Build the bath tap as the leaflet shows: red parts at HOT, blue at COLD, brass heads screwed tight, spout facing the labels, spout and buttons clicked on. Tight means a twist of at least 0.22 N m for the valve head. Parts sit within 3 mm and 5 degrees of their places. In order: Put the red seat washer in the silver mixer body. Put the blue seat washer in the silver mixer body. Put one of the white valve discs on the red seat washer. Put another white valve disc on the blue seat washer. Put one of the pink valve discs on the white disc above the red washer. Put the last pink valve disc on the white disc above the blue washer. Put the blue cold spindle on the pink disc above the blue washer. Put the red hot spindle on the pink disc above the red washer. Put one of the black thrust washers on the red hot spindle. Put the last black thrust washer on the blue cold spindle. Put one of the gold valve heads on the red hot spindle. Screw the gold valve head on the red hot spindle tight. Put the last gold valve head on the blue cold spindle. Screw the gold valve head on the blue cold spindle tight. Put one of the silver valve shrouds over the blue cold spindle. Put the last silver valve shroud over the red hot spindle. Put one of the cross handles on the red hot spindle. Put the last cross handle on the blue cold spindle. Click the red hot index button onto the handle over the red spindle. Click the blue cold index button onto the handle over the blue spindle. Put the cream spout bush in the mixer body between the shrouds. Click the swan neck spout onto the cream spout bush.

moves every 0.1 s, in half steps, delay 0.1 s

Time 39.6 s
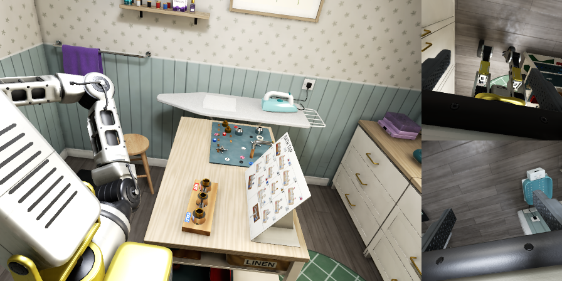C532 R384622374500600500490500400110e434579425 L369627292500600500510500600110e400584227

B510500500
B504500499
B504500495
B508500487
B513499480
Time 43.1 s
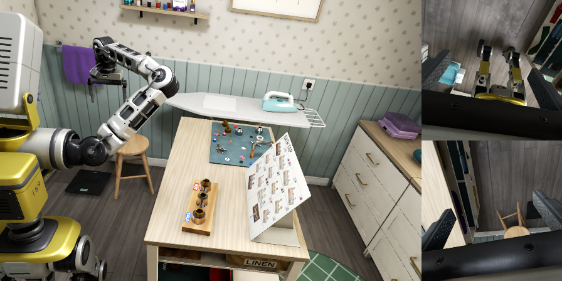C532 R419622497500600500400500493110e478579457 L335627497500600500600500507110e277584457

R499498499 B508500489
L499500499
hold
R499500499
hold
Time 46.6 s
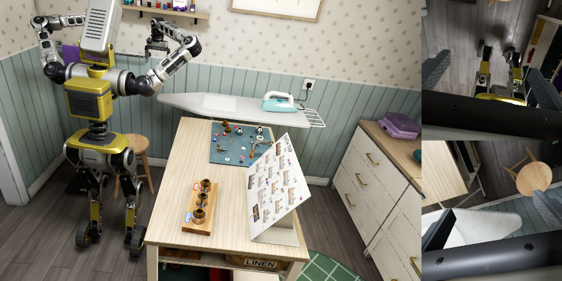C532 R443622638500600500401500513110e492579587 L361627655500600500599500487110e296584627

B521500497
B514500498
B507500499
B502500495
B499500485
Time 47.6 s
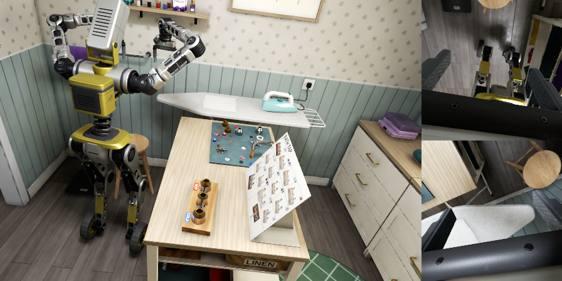C532 R455622640500600500403500526110e497579582 L375627667500600500597500474110e307584648

L501500499 B500500426
B500500424
B500500424
B500500427
B500500433
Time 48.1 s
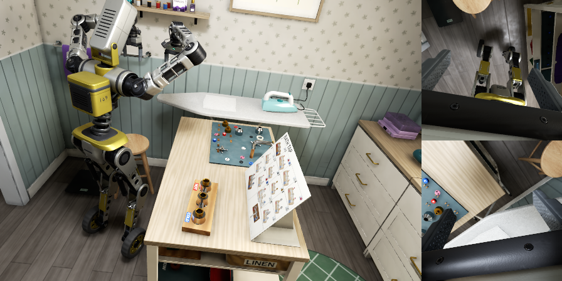C532 R472622618500600500414500551110e497579552 L403627666500600500586500449110e332584666

B500500441
B500500450
L499500501 B500500462
B500500475
R499500501 B500500488
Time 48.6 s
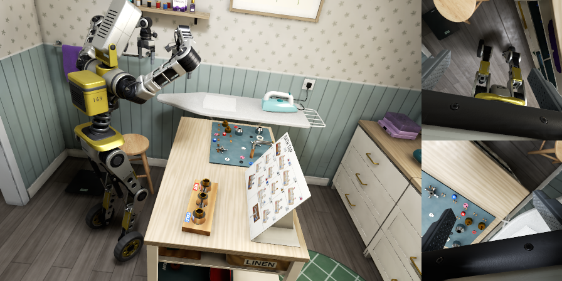C532 R481622598500600500427500568110e491579527 L424627660500600500573500432110e355584675

R497500503 L497500503
hold
hold
hold
hold
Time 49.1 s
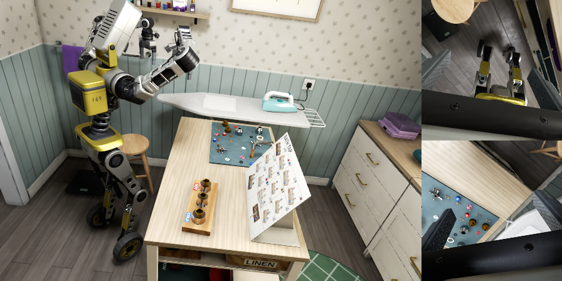C532 R481622598500600500428500569110e491579527 L425627660500600500573500431110e355585676

B501500500
B503500500
B506500500
B508500500
B509500500
B509500500
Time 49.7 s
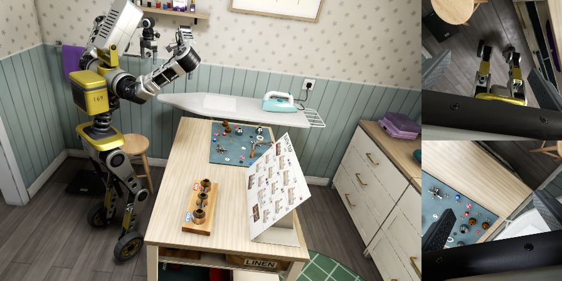C532 R483622600500600500427500569110e493579529 L426627662500600500573500431110e357585678

B508500500
B506500500
hold
hold
B501500500
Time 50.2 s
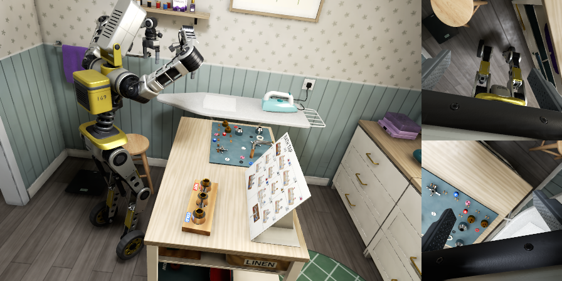C532 R485622602500600500427500569110e495579531 L429627664500600500573500431110e359585680

hold
hold
B502500500
B503500500
B503500500
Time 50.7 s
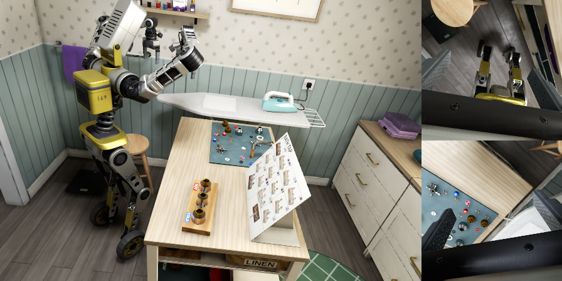C532 R485622602500600500427500569110e495579532 L429627664500600500573500431110e360585680

B503500500
B504500500
B504500500
B505500500
B505500500
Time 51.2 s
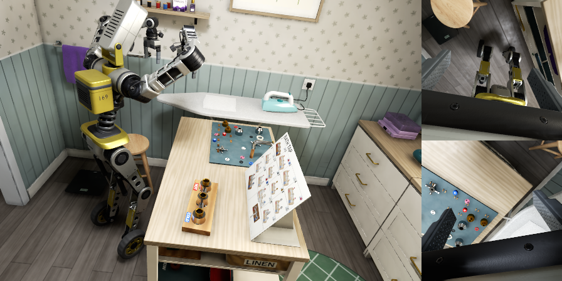C532 R487622604500600500427500569110e497579533 L430627666500600500573500431110e361585682

B505500500
B505500500
B505500500
B505500500
B505500500
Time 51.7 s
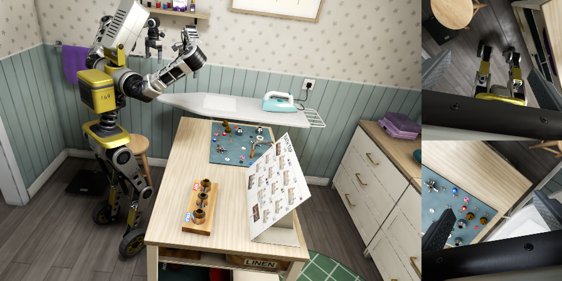C532 R489622606500600500427500569110e499579535 L432627668500600500573500431110e363585684

B506500500
B506500500
B505500500
B505500500
B505500500
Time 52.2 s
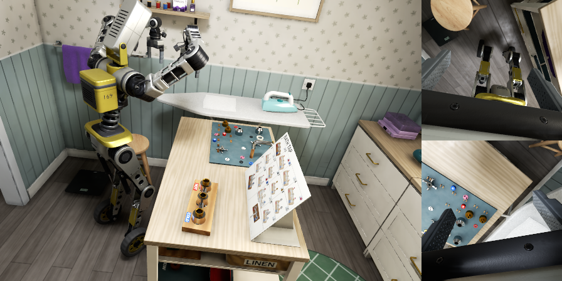C532 R491622608500600500427500569110e500579537 L434627670500600500573500431110e365585686

B505500500
B505500500
B504500500
B504500500
B503500500
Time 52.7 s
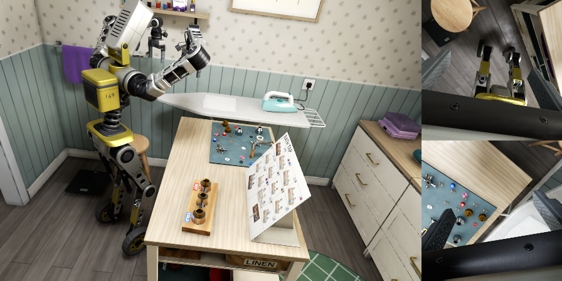C532 R493622609500600500427500569110e502579539 L436627672500600500573500431110e367585687

B503500500
B503500500
hold
B502500500
hold
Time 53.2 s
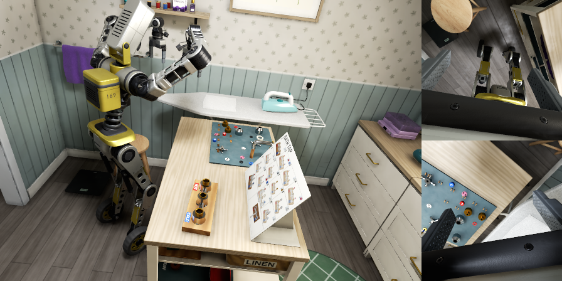C532 R494622611500600500427500569110e503579540 L437627673500600500573500431110e368585689

hold
hold
hold
R508498503500508500460
R518496505499518501460
R528506507497528503460
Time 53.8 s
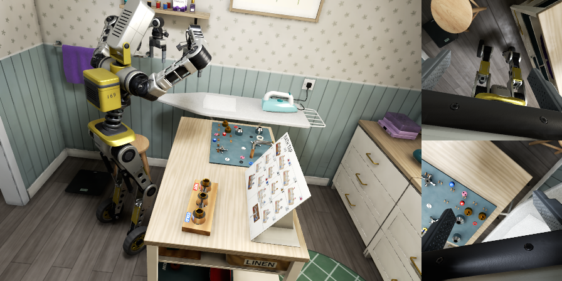C532 R494621611500600500429500570099e503579540 L437627673500600500573500431110e368585689

R534520510497534503464
R535530511497538503500
R536532510498538504500e505506509
R536532510498538504500e505506506
R536534513500538503500e508508509
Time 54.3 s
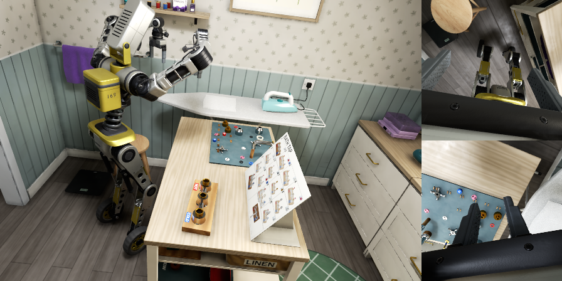C532 R503627613496600498454500589034e505580543 L437627673500600500573500431110e368585689

R536536513500538503500e512516510
R538538511498538504500e520526509
R538538511498538504500e520526509
R535538511500538503500e515522508
R535538511500538503500e518528508
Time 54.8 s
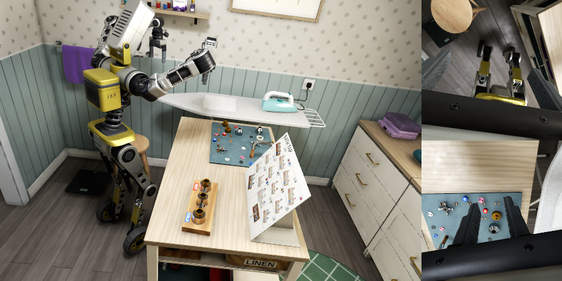C532 R514637617492600499491500600034e509586546 L437627673500600500573500431110e368585689

R536538513501538504500e520530506
R539538513501538504500
R538538511501538504500e514526506
R536538513500538503500e515532508
R536538513501538501500
